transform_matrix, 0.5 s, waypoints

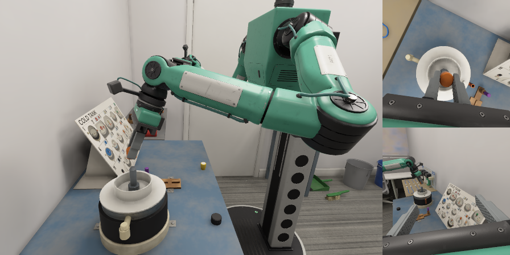R 515 -222 432, 44 89 -8, 88 -42 21, 110. L 590 467 241, 36 11 -93, 31 -95 0, 23. Base. Camera 466 941 471, -5 -95 -32, -100 4 4
right matrix: -0.151 0.884 0.443 0.515 0.165 -0.419 0.893 -0.222 0.975 0.208 -0.082 0.432; gripper: 0.110
left matrix: 0.881 0.309 0.359 0.590 0.287 -0.951 0.113 0.467 0.376 0.003 -0.926 0.241; gripper: 0.023
base: 0.000 0.000 0.000

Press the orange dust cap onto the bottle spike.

right matrix: -0.152 0.884 0.443 0.515 0.164 -0.419 0.893 -0.222 0.975 0.208 -0.081 0.432
left matrix: 0.881 0.309 0.359 0.590 0.287 -0.951 0.113 0.466 0.376 0.003 -0.926 0.228; gripper: 0.000
